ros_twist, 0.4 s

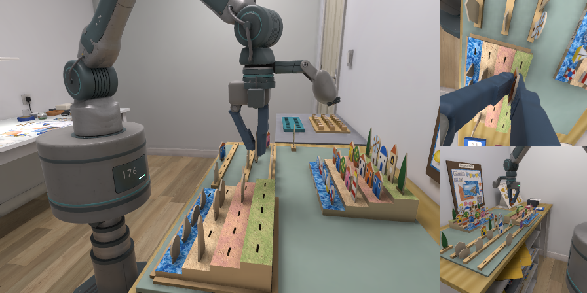R 625 -67 151, 0 0 -100, 97 23 0, 2. Base. Camera 822 -616 335, -45 85 -29, 89 46 -3

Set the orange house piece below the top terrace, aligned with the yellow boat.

twist: {linear: {x: 0.026, y: -0.233, z: -0.009}, angular: {x: 0.00, y: 0.00, z: 0.05}}
gripper: {position: 0.000}
cmd_vel: {linear: {x: 0.000, y: 0.000}, angular: {z: 0.000}}
